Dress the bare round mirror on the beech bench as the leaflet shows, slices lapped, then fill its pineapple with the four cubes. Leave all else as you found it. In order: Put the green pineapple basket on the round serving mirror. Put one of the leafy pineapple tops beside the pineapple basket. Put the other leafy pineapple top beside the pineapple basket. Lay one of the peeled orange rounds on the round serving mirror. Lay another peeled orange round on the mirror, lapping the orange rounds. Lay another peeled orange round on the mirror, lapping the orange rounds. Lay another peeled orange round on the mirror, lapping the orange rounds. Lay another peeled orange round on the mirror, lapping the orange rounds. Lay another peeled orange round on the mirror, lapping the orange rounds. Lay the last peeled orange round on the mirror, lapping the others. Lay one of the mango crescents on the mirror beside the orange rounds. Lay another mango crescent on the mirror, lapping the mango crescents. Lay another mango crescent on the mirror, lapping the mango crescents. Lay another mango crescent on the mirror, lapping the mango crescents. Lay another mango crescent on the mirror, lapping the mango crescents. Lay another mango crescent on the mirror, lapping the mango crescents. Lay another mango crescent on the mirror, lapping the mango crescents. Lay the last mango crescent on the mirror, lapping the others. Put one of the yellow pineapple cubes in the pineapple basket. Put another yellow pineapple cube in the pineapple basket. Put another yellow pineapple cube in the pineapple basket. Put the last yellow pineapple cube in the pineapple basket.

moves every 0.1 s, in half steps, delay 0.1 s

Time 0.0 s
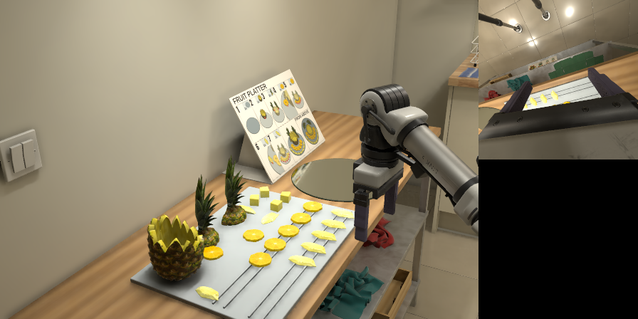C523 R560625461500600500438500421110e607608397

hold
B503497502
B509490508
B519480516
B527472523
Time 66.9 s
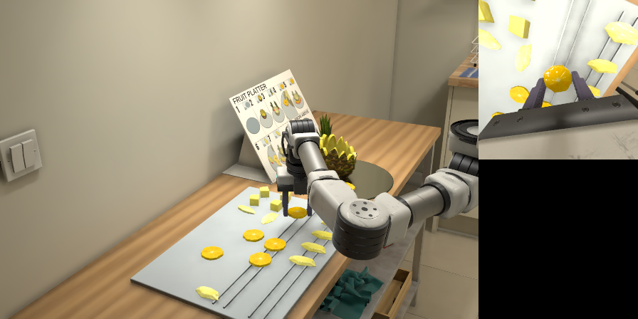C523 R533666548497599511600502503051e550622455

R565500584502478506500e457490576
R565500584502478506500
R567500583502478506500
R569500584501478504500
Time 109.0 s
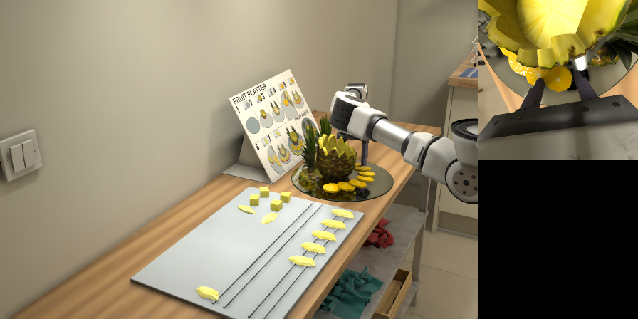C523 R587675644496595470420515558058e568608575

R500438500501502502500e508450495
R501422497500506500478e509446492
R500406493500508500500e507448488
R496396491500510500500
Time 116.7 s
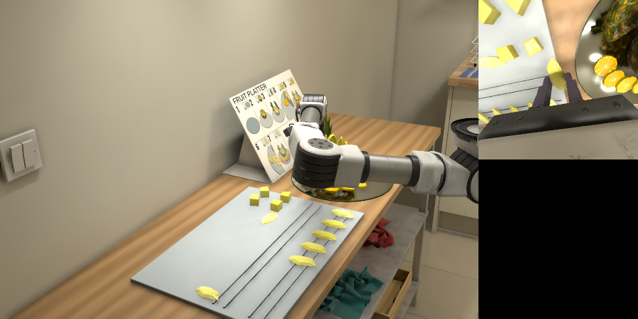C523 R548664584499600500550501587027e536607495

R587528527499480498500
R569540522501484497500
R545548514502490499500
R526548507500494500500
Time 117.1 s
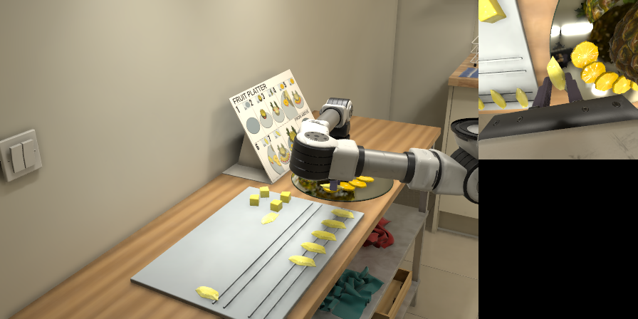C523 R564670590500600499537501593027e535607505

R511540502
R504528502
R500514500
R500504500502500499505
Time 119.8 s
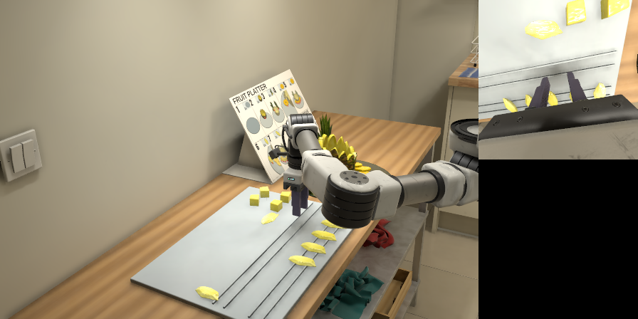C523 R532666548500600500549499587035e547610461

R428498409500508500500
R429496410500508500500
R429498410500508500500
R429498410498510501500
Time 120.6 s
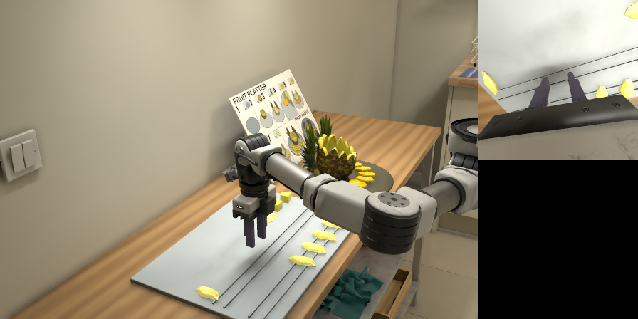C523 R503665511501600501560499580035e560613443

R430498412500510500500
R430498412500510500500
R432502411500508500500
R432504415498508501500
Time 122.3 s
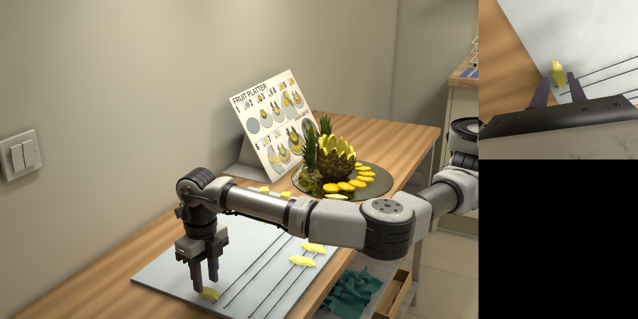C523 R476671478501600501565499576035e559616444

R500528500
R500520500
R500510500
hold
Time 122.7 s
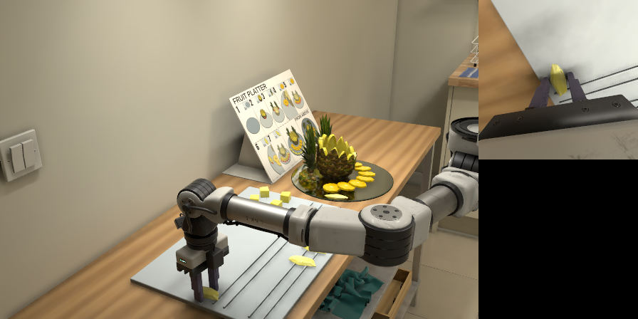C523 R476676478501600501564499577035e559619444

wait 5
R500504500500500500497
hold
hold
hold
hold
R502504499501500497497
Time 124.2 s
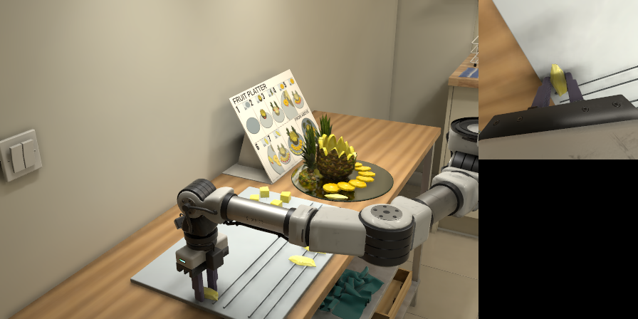C523 R476676478500600501564499577029e559619444

R503494501
R503478501502500499497
R500462500502500499496
R500454500500500500508
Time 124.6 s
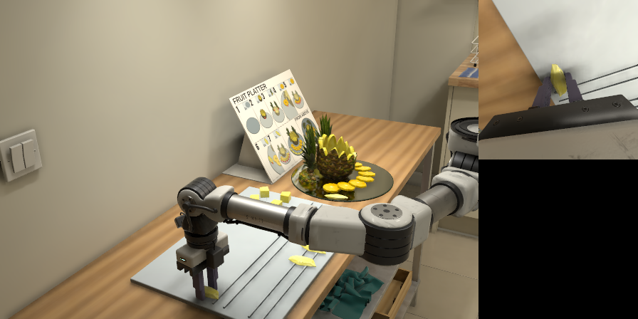C523 R477674478501600501564499577027e559618444

R500462500
R500480500
hold
hold
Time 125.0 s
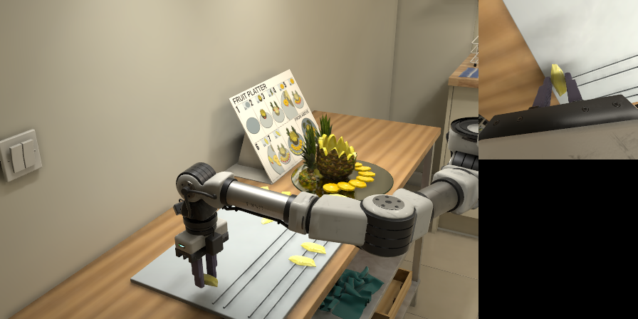C523 R477667478501600500564499577027e559615444

hold
hold
R518500520500512500500
R536500541500524500500
R553500559500536500500e515506486
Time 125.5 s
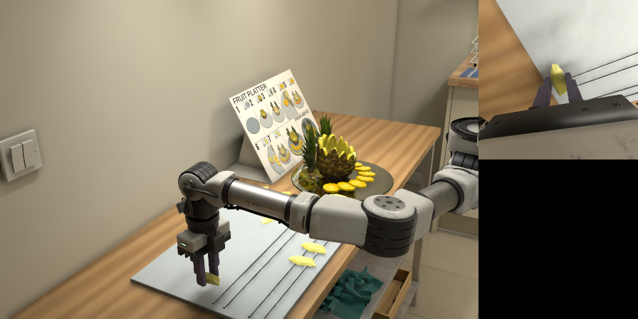C523 R479667481501600500568499573027e559615444

R560500566499540498500e515510486
R569502576501546497500e509506492
R574500583501550497500e507502493
R579504587499552498500
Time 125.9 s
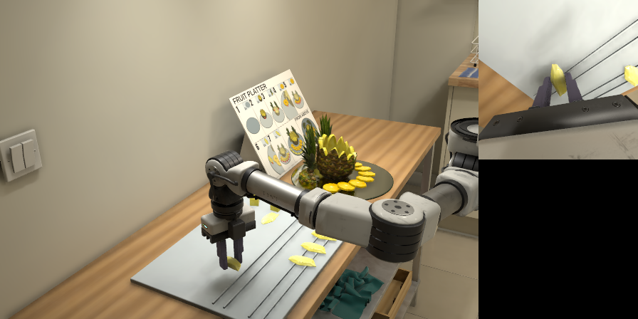C523 R492667495501600500587499550027e562615441

R577498588500552500500
R579504587499554498500
R577502588499554498500
R578502590499552498500
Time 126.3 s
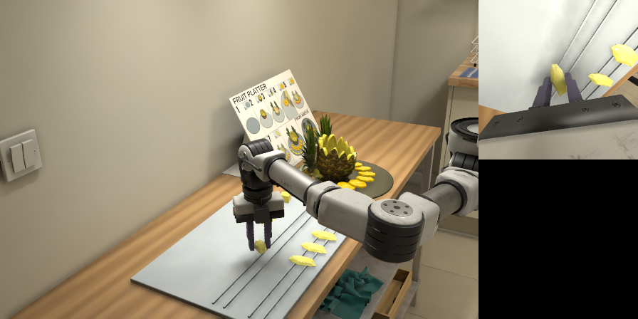C523 R508667513501600498599500514027e562616441

R578500590500552500500
R579500587500552500500
R579500587501552497500
R578502590501552497500e459504551
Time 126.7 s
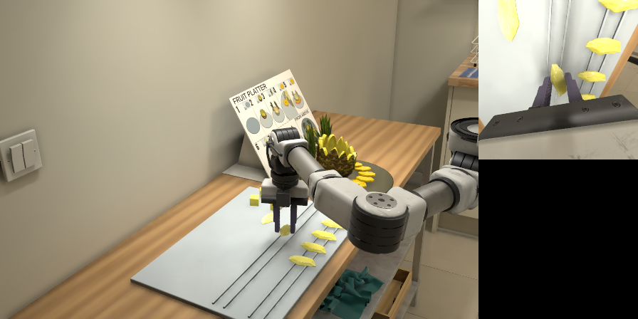C523 R525668531500600498597500477027e556615447

R578502590500554500500e456506560
R578502590500554500500e455504566
R577500588500552500500e454502576
R577502588500552500500
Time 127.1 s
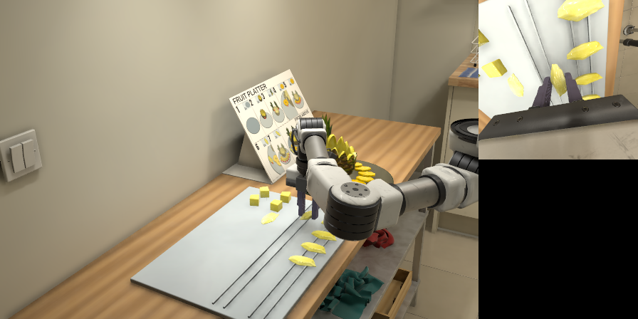C523 R541668549499600498581499442027e548615459

R580502589500552500500
R580502589500552500500
R580502589500552500500
R577504588500552500500
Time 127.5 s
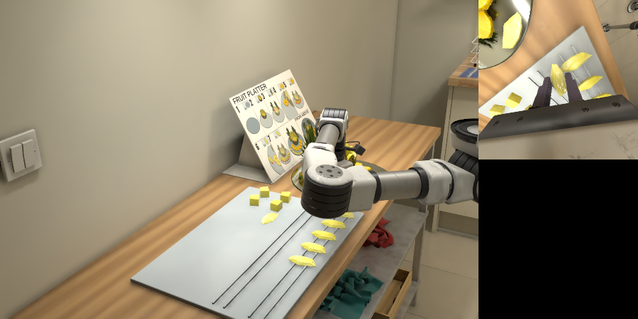C523 R557668567497600498555499416027e539615478

R576506586500550500500
R569512579500546500500
R562516569503542501500
R547524553503532501500
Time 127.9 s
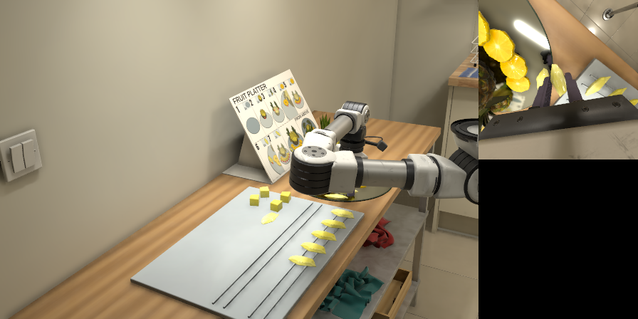C523 R572670584496600498523499403027e535614502

R534530537500522500500
R519530521500512500500
R508526509
R501516502e498516497
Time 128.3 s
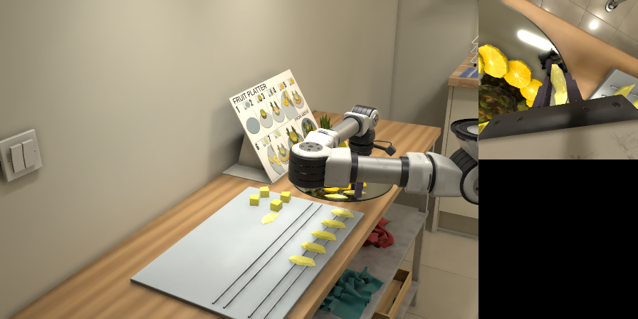C523 R579676590496600499509500400027e535616514

R499506498500500500510
R499500498500500500505
hold
R500500500
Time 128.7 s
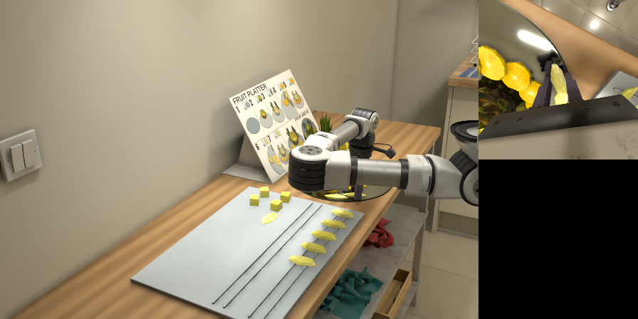C523 R579677590496600500508500400027e535618514

hold
hold
hold
hold
R500482500
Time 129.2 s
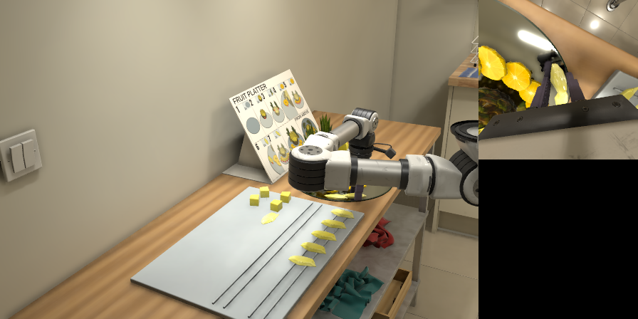C523 R579677590496600500508500400032e535618514

R498466497500498500500
R488456479500482500500
R476458456502462499504
R464466435502446499500
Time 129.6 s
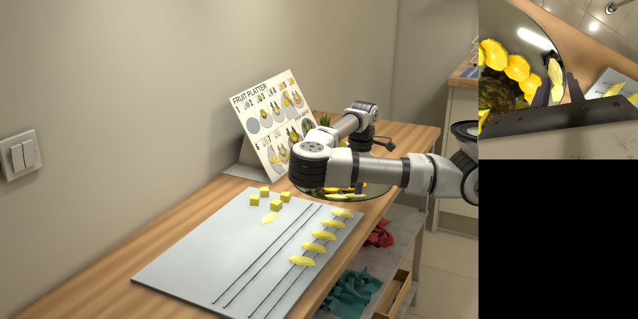C523 R577670588496600499517500401032e535615512

R458478422499438498500
R456488419499432498500
R454492420502432499500
R456496419502432499500e525500395
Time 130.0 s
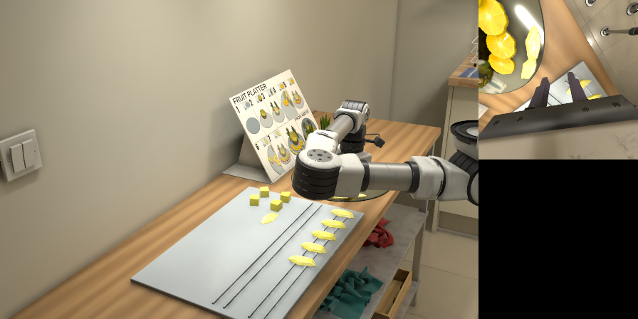C523 R569666572498600498558500419036e536612493

R456496419500432500500e529504402
R456498419500432500500
R454498420500434500500
R454496420500434500500
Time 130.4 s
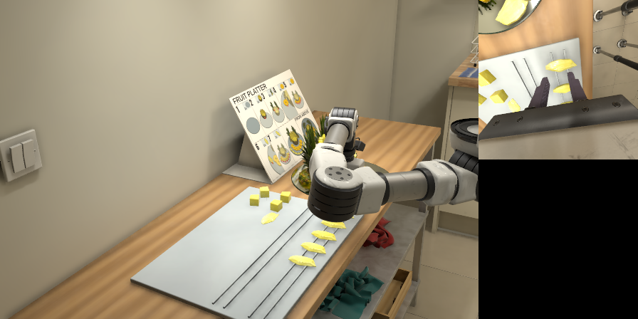C523 R559666556499600498589500455036e542612471

R456496419500432500500
R456498419502432499500
R456498419502432499500
R454496420500432500500
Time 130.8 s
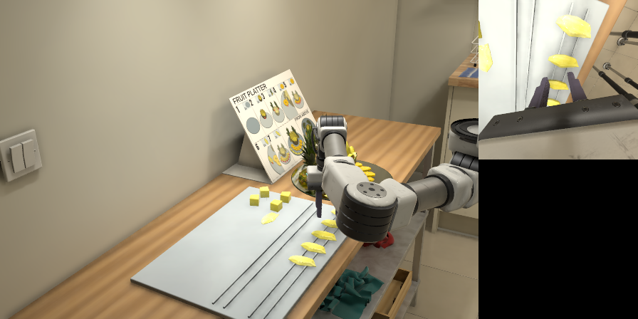C523 R550665539500600499600500502036e552612452

R456496419498434501500
R456498419500434500500
R456500419501432502500
R456500419501432502500
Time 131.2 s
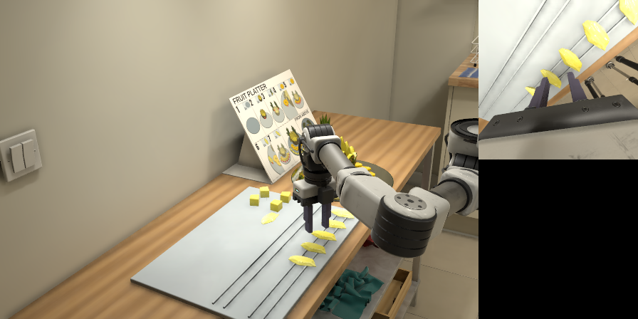C523 R541664523501600500587499549036e565611439

R456502421498434501500
R461510430500442500500
R468516444500454500500e530510480
R482512466499474503500e518512488
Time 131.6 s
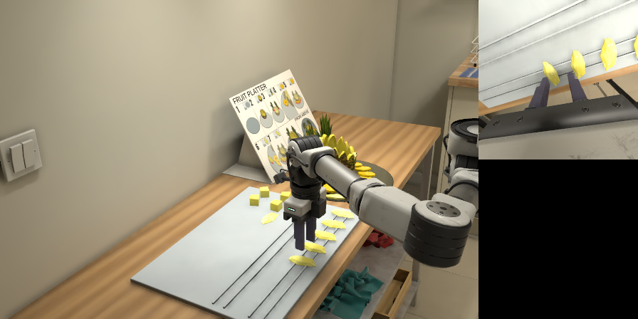C523 R532666508501600501558499582036e576611430

R494504487498490501500
R500500500
hold
hold
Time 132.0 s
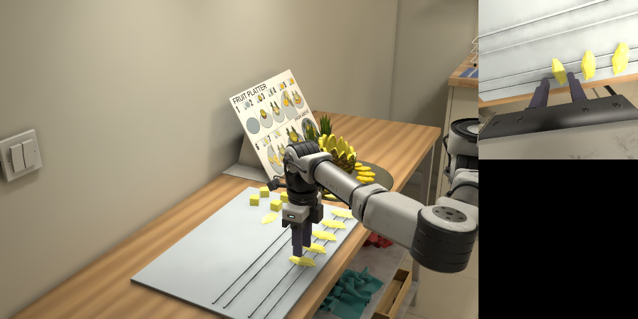C523 R531667505500600500551500586036e578612429

hold
hold
R503520501
R503538501
R502546499
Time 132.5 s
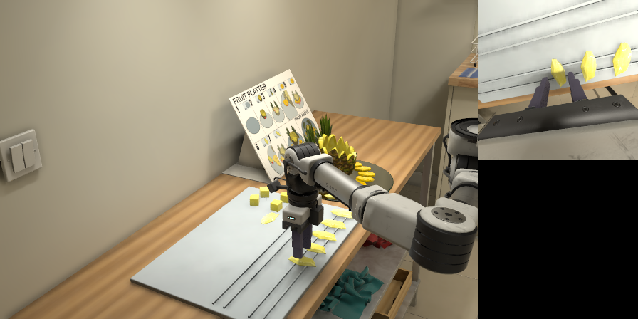C523 R531669505500600500551500586036e578613429

R502538499
R500522500
R500508500
hold
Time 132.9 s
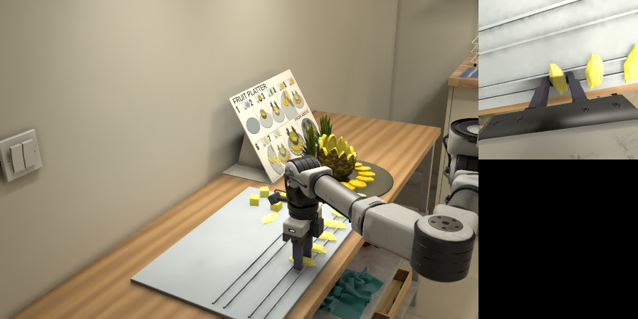C523 R531675505500600500551500586036e578617429

R500500500501502502497
R500500500500502500496
R500500500500500500500
hold
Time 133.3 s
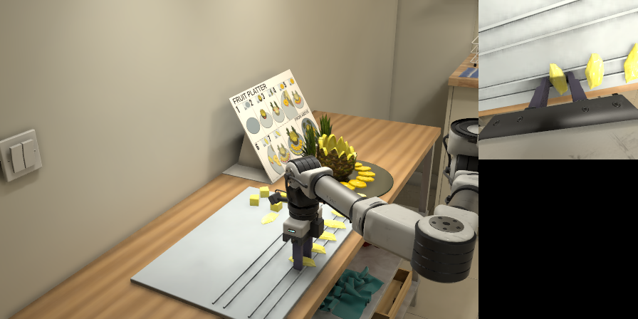C523 R531676505500600500552500585036e578617428

R500500500500500500497
hold
R500500500500500500497
hold
R500498500
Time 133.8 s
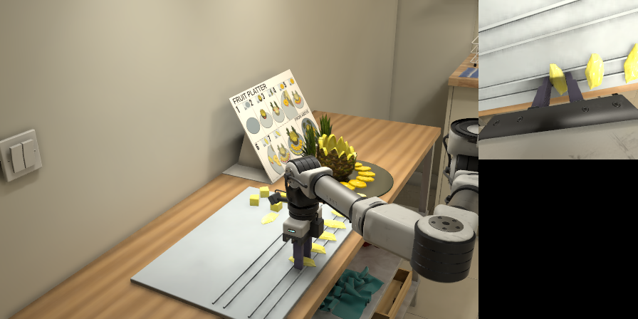C523 R531676505500600500552500585029e578617428

R501484502
R501468502500500500497
R500458500500500500496
R500458500500500500508
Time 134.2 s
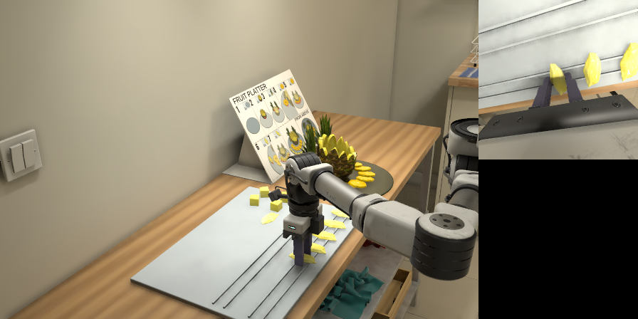C523 R531672505500600500552500586027e578615428

R500472500
hold
hold
hold
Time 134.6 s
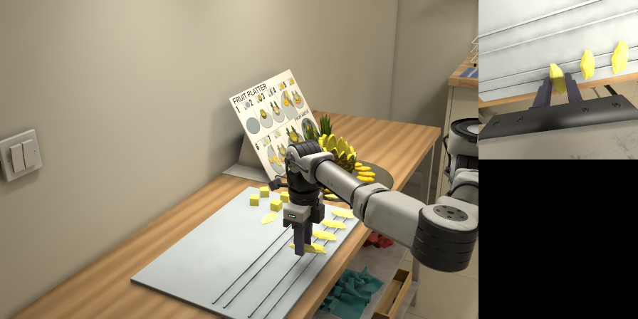C523 R531667505500600500552500586027e578612429

hold
hold
R513502520500514500500
R527502542499530498500
R540502560499542498500
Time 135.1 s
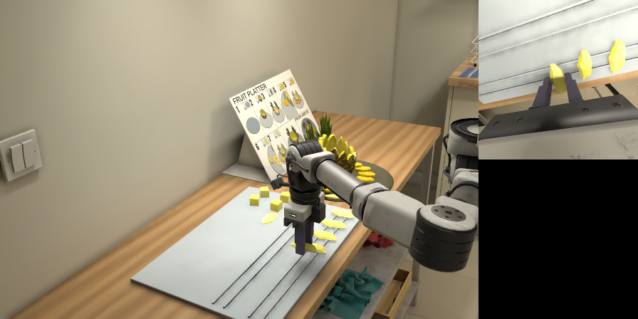C523 R533667508500600500557500582027e578612429

R546500570498548497500
R554502582498556497500
R557502590498562497500e431504555
R560502592498564497500e425506568
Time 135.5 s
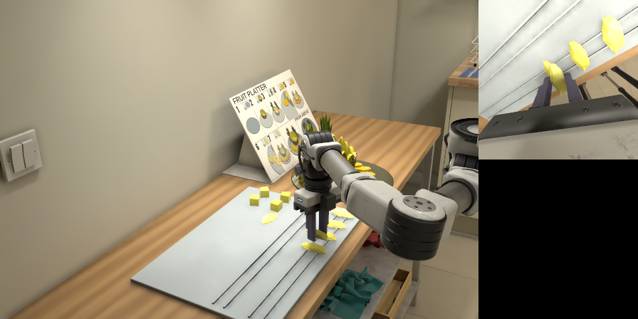C523 R543667522501600498583500556027e568611436

R562502594498566497500
R562502594497566499500
R562502594497566499500
R562502594497566499500
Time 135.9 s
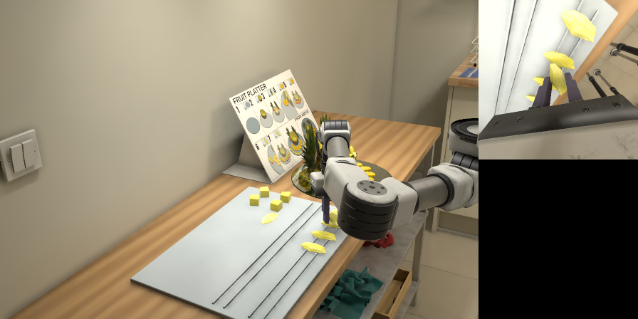C523 R556668541501600495599500512027e553611452

R562502594496564498500
R560502595497564499500
R560502595497566499500
R562502594498566501500e466502635
